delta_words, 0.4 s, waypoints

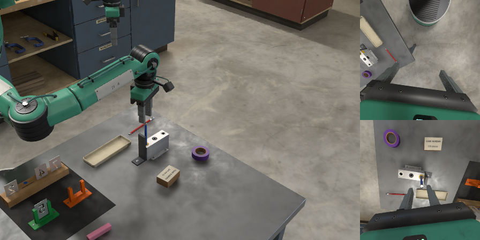R -82 812 1150, 0 100 -1, -40 -1 -92, 36. L -224 687 1494, 0 100 0, -18 0 98, 110. Camera 983, 2 58 81, 100 -4 0

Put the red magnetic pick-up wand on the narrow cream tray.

R left 6 away 49 cw 29 L right 0 tipaway 0
